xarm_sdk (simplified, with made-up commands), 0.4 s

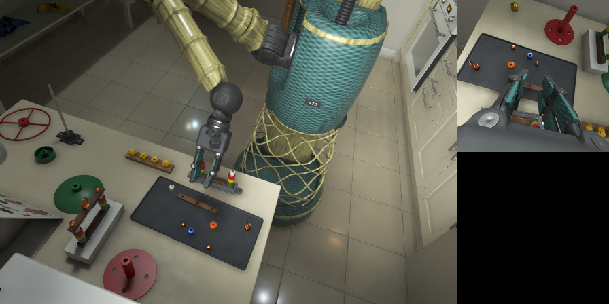R 701 -267 119, 57 -3 -82, -7 -100 0, 31. Base. Camera 1188 -121 818, -65 -11 -75, -30 95 11
arm.set_servo_cartesian([701.1, -266.5, 119.4, -179.7, -34.8, -4.0])
arm.set_gripper_position(233)
base.move(0.0, 0.0, 0.0)

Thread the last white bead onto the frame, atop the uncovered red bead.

arm.set_servo_cartesian([708.9, -345.8, 87.6, -180.0, -35.0, -6.3])
base.move(-0.1, 0.0, 0.0)
